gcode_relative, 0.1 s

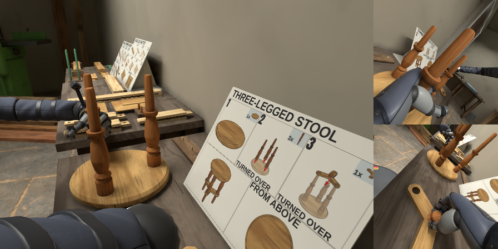R 345 -331 35, 0 0 -100, 34 94 0, 20, tips 16 29 126, 21 64 126, 2 64 126, -12 78 122, -28 80 109. L 358 81 150, -60 -79 -12, -78 61 -13, 15, tips 19 -4 125, 20 -35 73, 6 -34 77, -9 -26 78, -20 -29 83. Base. Camera 260 -635 437, 47 80 -37, 86 -51 -2

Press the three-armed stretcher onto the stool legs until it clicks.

T1 G91 G1 X0.0 Y0.4 Z4.7 A0.0 B0.0 C0.0 S5.7
